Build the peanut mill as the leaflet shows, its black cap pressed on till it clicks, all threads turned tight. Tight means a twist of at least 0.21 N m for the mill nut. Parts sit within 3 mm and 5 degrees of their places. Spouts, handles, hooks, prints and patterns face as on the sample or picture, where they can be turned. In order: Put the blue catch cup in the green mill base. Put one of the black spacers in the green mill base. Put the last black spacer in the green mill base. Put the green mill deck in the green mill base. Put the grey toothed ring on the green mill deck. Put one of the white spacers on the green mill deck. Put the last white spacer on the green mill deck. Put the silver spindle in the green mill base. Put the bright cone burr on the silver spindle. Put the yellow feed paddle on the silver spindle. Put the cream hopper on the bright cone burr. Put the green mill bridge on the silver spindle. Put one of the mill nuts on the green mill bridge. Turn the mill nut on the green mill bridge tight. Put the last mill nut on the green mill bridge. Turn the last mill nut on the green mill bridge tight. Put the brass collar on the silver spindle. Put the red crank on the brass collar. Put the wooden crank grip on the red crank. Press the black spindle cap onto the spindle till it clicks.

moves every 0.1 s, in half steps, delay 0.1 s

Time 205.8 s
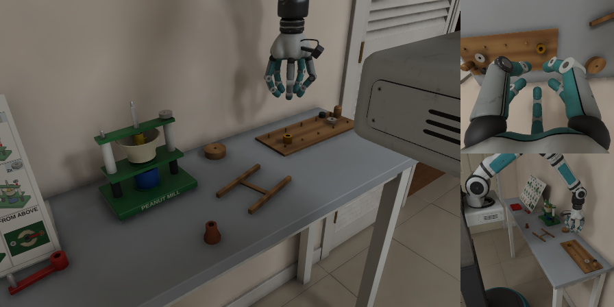C529 R540573462500600499406500534043t500471646i527491647m517524647r483524646l472491647e563436396

R589536553502448500500
R587540551502448500500
R587544551502448500500
R584546549502448500500
R580552547502454498500
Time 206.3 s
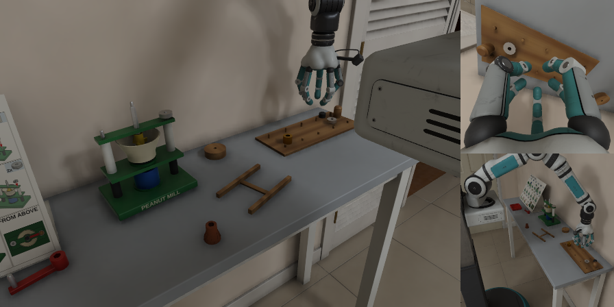C529 R563584477499600499401499487043t500471646i527491647m517524647r483524646l472491647e574448407

R574558542502464498500
R551558530500480500500
R527550516
R510528503
hold
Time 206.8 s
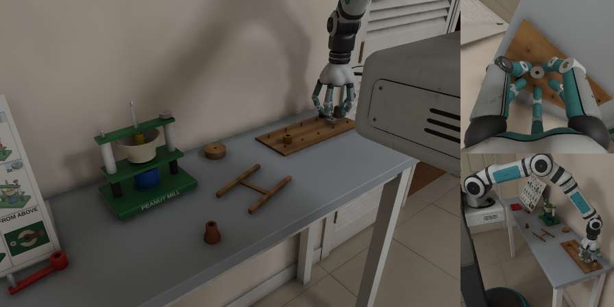C529 R575598484500600499405499470043t500471646i527491647m517524647r483524646l472491647e580462413

R500498498502500500500
hold
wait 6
R498498496
hold
R498498496
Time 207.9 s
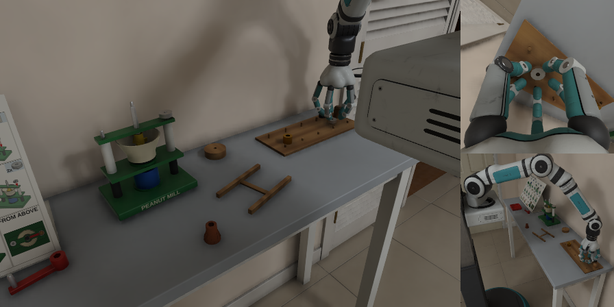C529 R574598484500600500405500470043t500471646i527491647m517524647r483524646l472491647e580462413

hold
hold
R500510498t500501500i498501500m499498500r500499500l502501500
R500522498t500505500i495502500m497495500r502496500l505502500
R500522498t500508500i492503500m495493500r504494500l508503500
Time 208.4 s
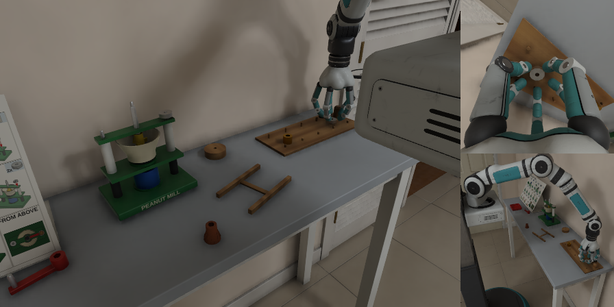C529 R574600483500600499405500470040t500472646i526491647m516522647r483523646l474491647e579463414

R500512500t500510500i490503500m494491500r506492500l510503500
R500506498t500510500i495502500m496495500r507491500
Rt500505500i499500499m496495499r503496500l503501499
Rt500502498i495501497m497496497r501498498l505502497
Rt500505496i488503495m493490494r505493495l510504495
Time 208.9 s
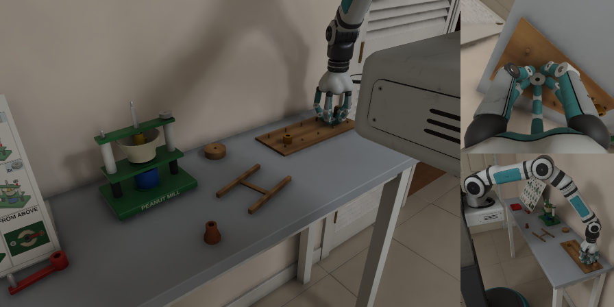C529 R574602484500600500405500470025t500480647i520494647m513517648r488517647l480493647e579465414

Rt500510494i484505492m490486491r508489492l516505492
Rt500511495i484505492m489486491r509488492l517506491
Rt500510495
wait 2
R500478496
R493456493500498500500
